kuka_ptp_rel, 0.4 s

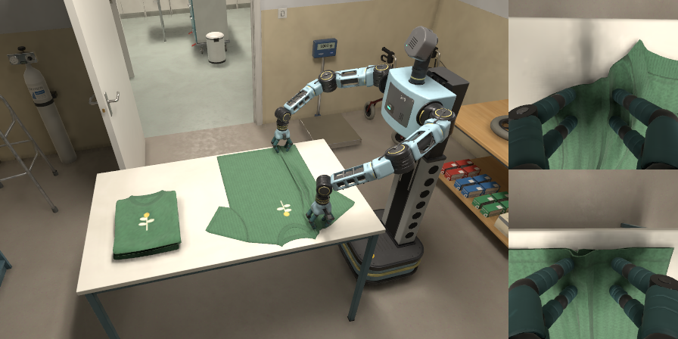R joints 76 37 -104 56 93 -65 -160, 571 -314 16, 0 0 -100, -100 1 0, 41, tips 19 -29 131, 19 28 131, -19 28 131, -19 -28 131. L joints 81 30 -115 54 -78 62 22, 578 274 16, 1 1 -100, 100 -1 1, 40, tips 18 29 131, 19 -27 131, -19 -27 131, -19 27 131. Torso joints 736. Base. Camera 1096 1280 1215, -17 -76 -63, -97 24 -2

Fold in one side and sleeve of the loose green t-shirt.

R: PTP_REL {A1 0.03, A2 0.06, A3 -0.01, A4 0.12, A5 -0.03, A6 0.00, A7 0.06}
R: GRIP(15.3)
R: SET_thumb({thumb_x 0.0, thumb_y 15.3, thumb_z -4.5})
R: SET_index({index_x 0.0, index_y -25.1, index_z -6.1})
R: SET_middle({middle_x 0.0, middle_y -24.6, middle_z -6.0})
R: SET_ring({ring_x 0.0, ring_y 24.7, ring_z -6.1})
L: PTP_REL {A1 0.05, A2 0.06, A3 -0.02, A4 0.12, A5 -0.02, A6 -0.01, A7 0.06}
L: GRIP(14.7)
L: SET_thumb({thumb_x 0.0, thumb_y -15.1, thumb_z -3.2})
L: SET_index({index_x 0.0, index_y 22.6, index_z -5.7})
L: SET_middle({middle_x 0.0, middle_y 25.3, middle_z -6.4})
L: SET_ring({ring_x 0.0, ring_y -25.1, ring_z -6.4})
